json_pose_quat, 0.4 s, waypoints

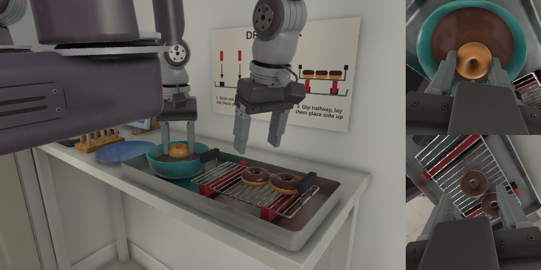R 345 -204 122, 9 20 -98, 91 -42 -1, 67. L 343 14 66, 0 0 -100, 65 -76 0, 49. Base. Camera -111 -473 298, 71 64 -29, 66 -75 -4
{"right": {"position": [0.345, -0.204, 0.122], "rotation": [0.062, -0.838, -0.534, -0.092], "gripper": 0.067}, "left": {"position": [0.343, 0.014, 0.066], "rotation": [0.000, -0.938, -0.347, 0.002], "gripper": 0.049}, "base": [0.000, 0.000, 0.000]}

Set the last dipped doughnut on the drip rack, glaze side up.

{"right": {"position": [0.344, -0.204, 0.121], "gripper": 0.075}, "left": {"position": [0.342, 0.015, 0.066]}}
